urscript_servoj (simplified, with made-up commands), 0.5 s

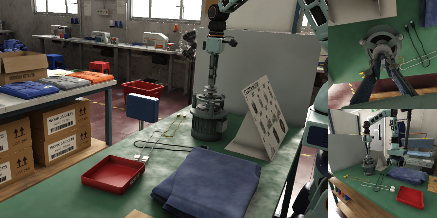R joints -16 29 -37 99 20 59 144, 507 -109 265, 0 0 -100, -13 99 0, 12. Torso joints 439. Base. Camera 64 1067 520, 48 -82 -31, -86 -51 5
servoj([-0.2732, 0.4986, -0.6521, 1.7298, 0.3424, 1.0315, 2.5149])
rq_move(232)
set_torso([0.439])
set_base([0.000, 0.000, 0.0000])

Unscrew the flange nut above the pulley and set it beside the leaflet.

servoj([-0.2253, 0.4826, -0.5860, 1.7296, 0.3043, 1.0235, 2.2602])
rq_move(255)
set_base([0.000, 0.000, -0.0001])
